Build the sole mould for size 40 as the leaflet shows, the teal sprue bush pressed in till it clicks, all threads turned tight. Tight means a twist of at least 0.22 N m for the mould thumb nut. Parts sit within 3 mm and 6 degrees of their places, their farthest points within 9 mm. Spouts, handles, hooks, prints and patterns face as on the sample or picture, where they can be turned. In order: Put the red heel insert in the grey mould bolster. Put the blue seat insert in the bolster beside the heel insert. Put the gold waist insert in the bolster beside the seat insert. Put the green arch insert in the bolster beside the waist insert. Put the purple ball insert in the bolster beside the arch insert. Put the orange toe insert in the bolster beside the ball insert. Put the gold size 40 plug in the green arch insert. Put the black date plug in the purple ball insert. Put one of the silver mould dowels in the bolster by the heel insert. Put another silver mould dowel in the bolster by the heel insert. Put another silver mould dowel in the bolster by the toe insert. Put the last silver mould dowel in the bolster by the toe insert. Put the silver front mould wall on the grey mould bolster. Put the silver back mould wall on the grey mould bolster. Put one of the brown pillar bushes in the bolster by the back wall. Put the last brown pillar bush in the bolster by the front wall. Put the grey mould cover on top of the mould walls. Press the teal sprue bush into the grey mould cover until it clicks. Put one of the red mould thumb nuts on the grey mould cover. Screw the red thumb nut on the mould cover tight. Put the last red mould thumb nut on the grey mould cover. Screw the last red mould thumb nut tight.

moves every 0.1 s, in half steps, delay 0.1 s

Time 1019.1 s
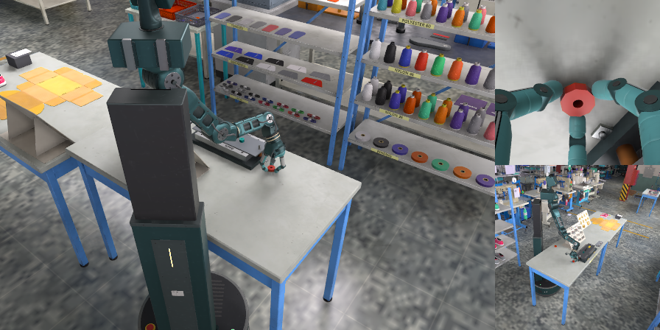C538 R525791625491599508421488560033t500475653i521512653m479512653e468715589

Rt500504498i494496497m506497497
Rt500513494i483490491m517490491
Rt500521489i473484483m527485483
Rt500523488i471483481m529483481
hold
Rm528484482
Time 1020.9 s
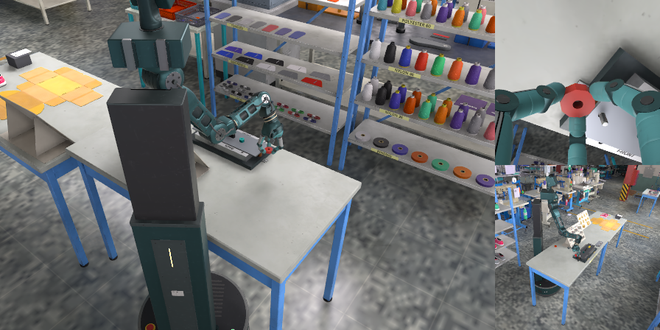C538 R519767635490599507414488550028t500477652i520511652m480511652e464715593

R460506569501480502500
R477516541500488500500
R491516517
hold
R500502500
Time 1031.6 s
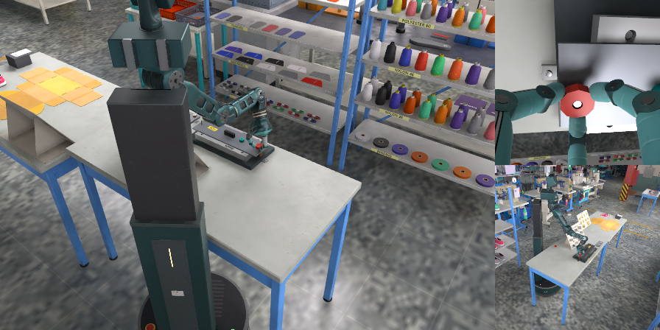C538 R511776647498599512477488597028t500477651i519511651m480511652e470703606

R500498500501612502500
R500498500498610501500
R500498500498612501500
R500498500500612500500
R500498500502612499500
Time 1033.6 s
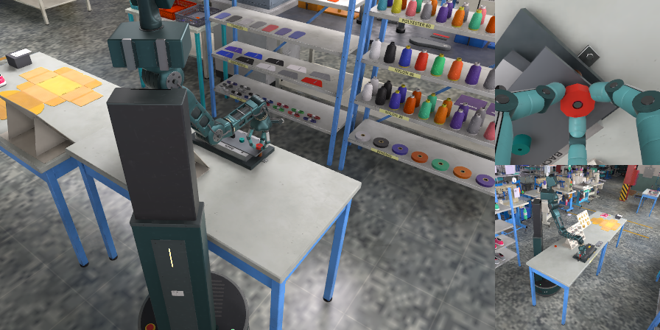C538 R512776647494599489453488413028t500477651i519511651m480511652e462718589

hold
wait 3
R498496501
hold
hold
Rt500511496i485492493m515492493
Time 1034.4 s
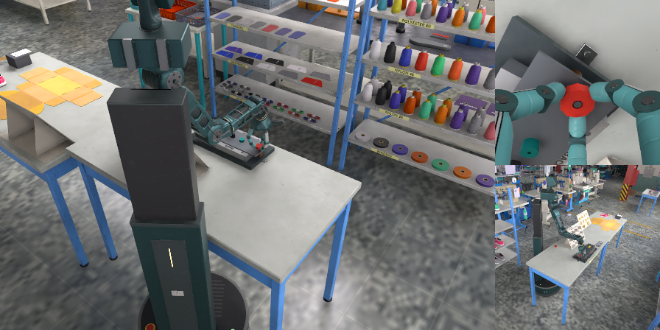C538 R512776647493599490450488414028t500477651i519511651m480511652e462718589

R498496501500496500500t500499500i499500500m501500500
R498496501500484500500i501500500m499500500
R498496501500470500500t500499500i501500500m499501500
R498494501500448500500t500499499i501500499m499501499
R498494499500424500500t500498500i501501499m498501500
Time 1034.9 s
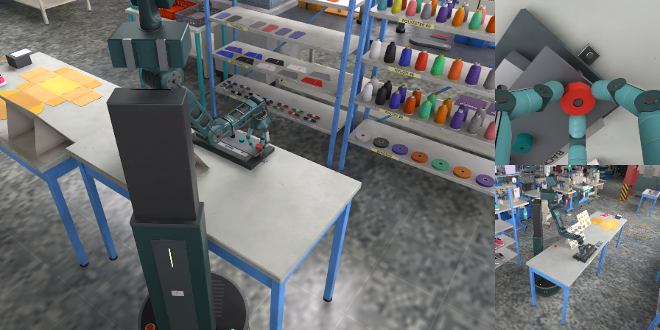C538 R511775647496599489470488405034t500474652i522513653m478513652e463717589

R498496499500402500500t500497500i502501499m497502500
R499500498500388500500t500498500
R500500500500384500500t500499500i501500500m499501500
R500500500500382500500t500499500i502501500m499501500
R500498500500380500500m499501500
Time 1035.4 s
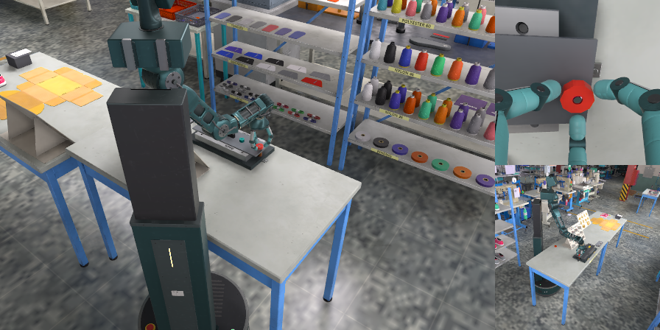C538 R511775647508599490562487423039t500472652i524514652m476514652e470712593

R499498498500380500500t500498501i502501501
R499500498500382500500
R499500498501382502500m499501500
R500500500499382504500
R500500500497382505500
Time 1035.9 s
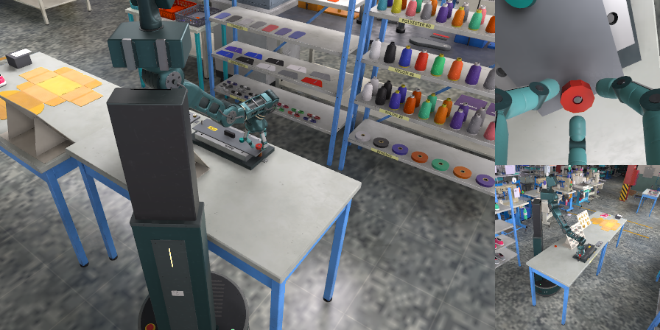C538 R511775647511599503597488519043t500470652i526515653m474515652e477702603

R500498500497382503500
R500498500501380502500
R500500500502380499500
R500500500503380497500
R500500500503382497500
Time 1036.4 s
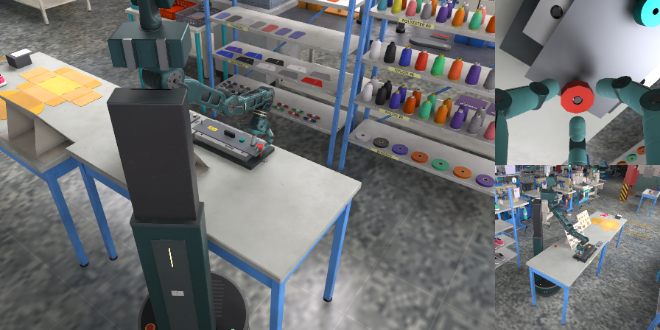C538 R512775647503599511529488595044t500470652i526515653m474515652e474699608

R500500500502382499500
R500500500500382500500
R500500500500380500500
R500500500500380500500
R500500500499382498500
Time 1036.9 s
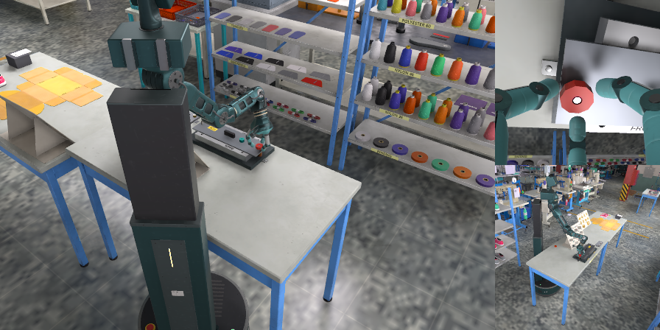C538 R512775647490599509430487570044t500470652i526515653m474515652e465709601

R498500501499382498500
R498500501500380500500
R500500500502380499500
R500500500502386499500
R500502500502402499500
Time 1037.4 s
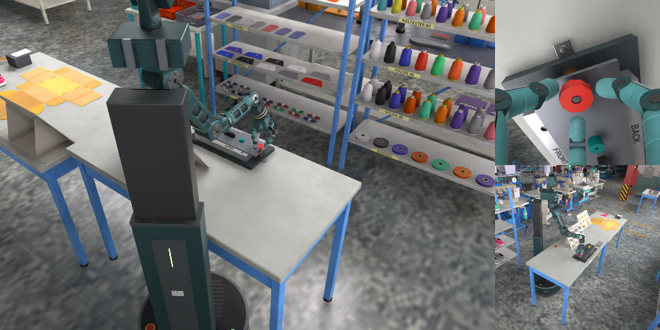C538 R511775647488599497405487472044t500470652i526515653m474515652e460717592

R502504499500422500500
R502504499500456500500
R500502500500484500500
hold
hold
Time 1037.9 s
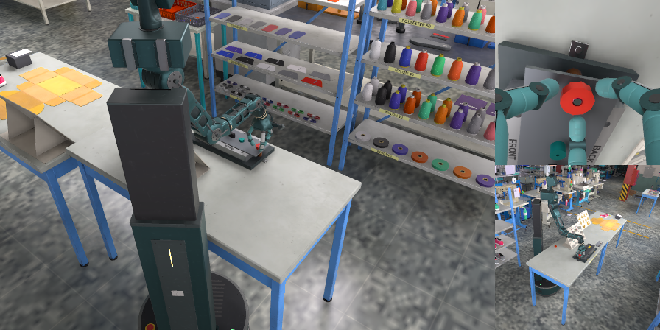C538 R511775647490599493422488439044t500470652i526515653m474515652e461718590

hold
hold
hold
R500502500
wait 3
R500500500t500505500i495497500m504498500
R500502500
R500502500500502500500t500505500i495497500
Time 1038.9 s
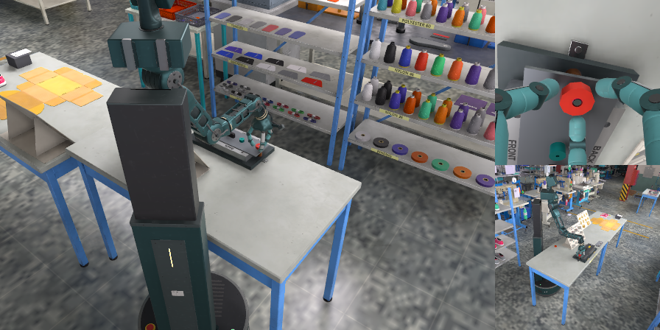C538 R511776647490599493421487439040t500472653i524514653m475514652e461718590

Rt500505500i495497500m504498500
Rt500500499i495497500m504498500
R499500498500502500500i499500499m504498500
R499500498500510500500t500506498i493496497m505497498
R500500500500520500500t500516495i482490491m515491492
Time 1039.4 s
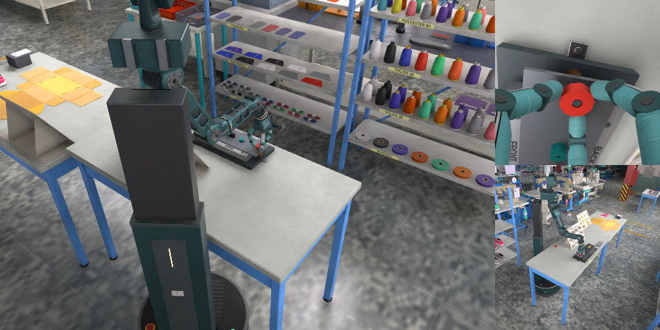C538 R512776647490599493419488442032t500475652i520512653m479512653e461718590

R500500500500542500500t500520493i478487488m520488489
R499500498500566500500m520488489
R499500498500588500500t500517492
R498500499498602501500t500519491i477486486m522487487
R498500499498610501500t500517492i479488488m520488489
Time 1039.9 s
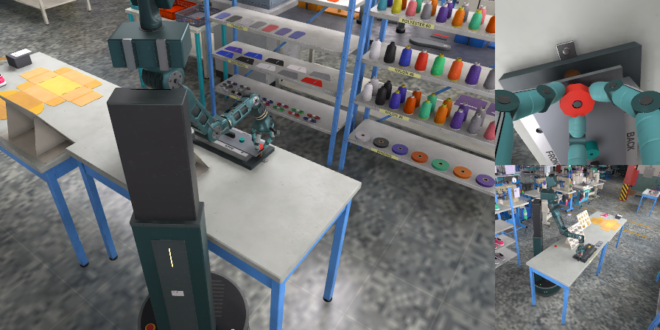C538 R512776647488599500401488501029t500477652i519511652m480512652e461716594

R499500498500612500500t500518492i478487487m521488488
R498500499500612500500t500520490i475485485m523486486
R498500499498612501500t500522489i473484483m526484484
R498500499499612502500t500524488i472483481m527484482
R498500501501612502500t500523488m527484482
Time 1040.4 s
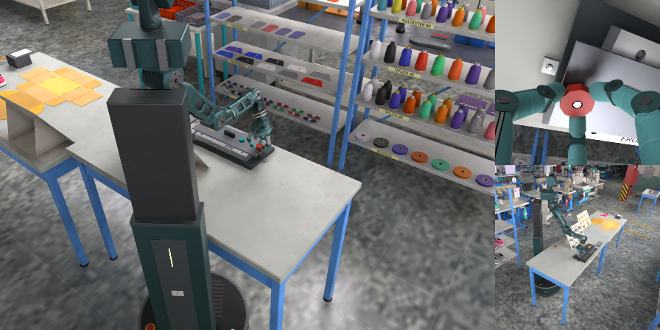C538 R511776647494599511449488585029t500477652i519511652m480512652e467707603

R498500501500612500500m527484482
R498500501500610500500
R500500500500610500500
R500500500500610500500
R500500500500612500500
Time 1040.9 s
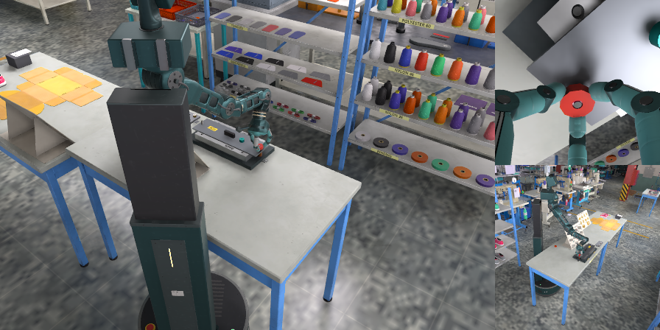C538 R511776647506599511545488588028t500478652i519511652m480512652e475699608

R500498500500612500500
R500500500502612499500
R500500500502612499500
R500500500502612499500
R500500500500612500500
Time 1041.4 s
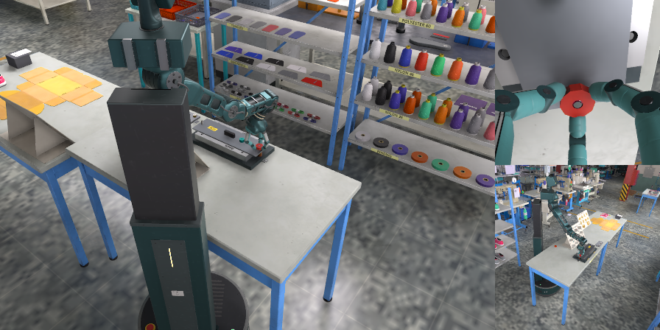C538 R511776647512599501599488508028t500478652i519511652m480512652e477702602

R500500500500612500500
R500500500502612499500
R499500498501612498500
R499500498501612498500
R499500498499612498500
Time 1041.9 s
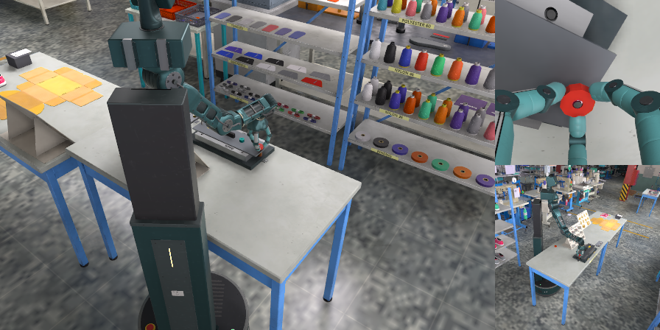C538 R511776647507599490560488421028t500477652i519511652m480511652e470712593

R499500498499612498500
R499500498499614498500
R499500498499610498500
R499500498499596498500
R499500498499576498500
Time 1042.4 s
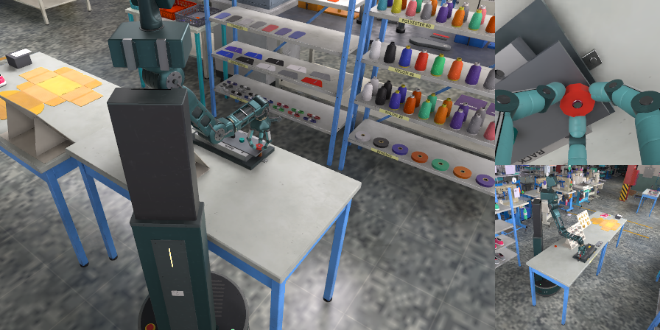C538 R512776647495599489468488406028t500477652i519511652m480511652e463717589

R500500500499544496500
R498498501499516496500
hold
hold
Rt500518492i478487487m521487488
R498498501500494500500t500506498i492495497m508495497
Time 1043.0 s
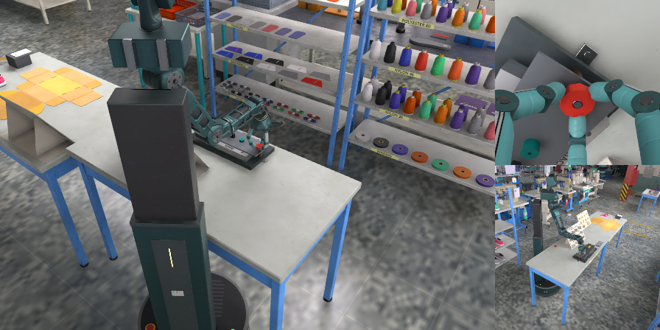C538 R512776647493599490450488414028t500477652i519511652m480511652e462718589

R498498501500484500500t500499500i501500500m499500500
R498498501499468498500t500499500
R498496501499446498500t500499500i501501500m498501500
R498496499499422498500t500499499i501501499
R499496498500402500500t500496499i504503499m496502500
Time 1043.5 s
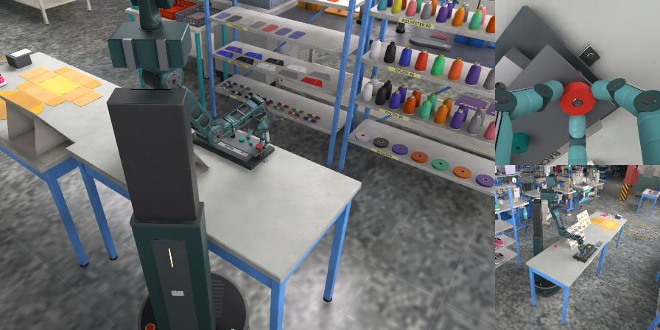C538 R511776647497599488477488403034t500474653i522513653m478512652e464717589

R500496500500388500500t500495499i505503499m496502500
R502496499500382500500t500495500
R500500500500382500500t500499500i502501500
R500500500500382500500
R500498500500380500500t500501500
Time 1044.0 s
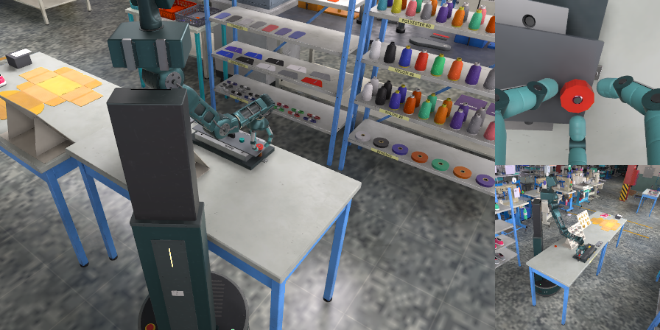C538 R511775647509599491571487430044t500469652i527516652m475515652e472710595

R500498500501380502500
R500500500501382502500
R500500500501382502500i499500500
R500500500499382502500
R500498500497382503500
